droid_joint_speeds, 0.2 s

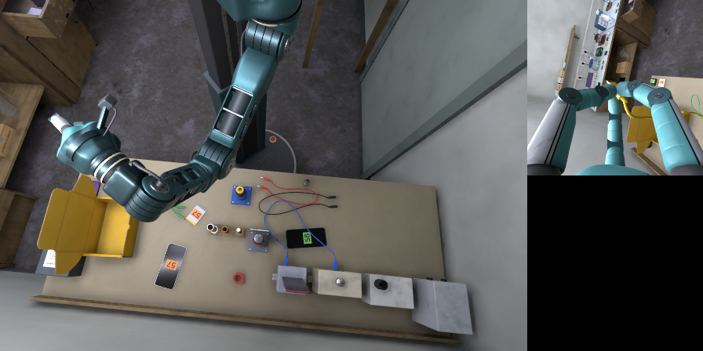R joints 63 61 87 -109 -83 -148, 72 -495 591, -88 -25 -40, 39 10 -92, 3, tips 0 -6 149, 9 5 152, -10 6 152. Torso joints 737. Base. Camera 497 -331 1072, -23 18 -95, 59 81 1

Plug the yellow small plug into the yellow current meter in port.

[-0.05, 0.42, -0.12, -0.03, 0.21, -0.29, 1.00, 0.000, 0.000, 0.000, 0.000, 0.000, 0.000, 0.000, 0.000, 0.000, 0.000, 0.000, 0.000, 0.00]
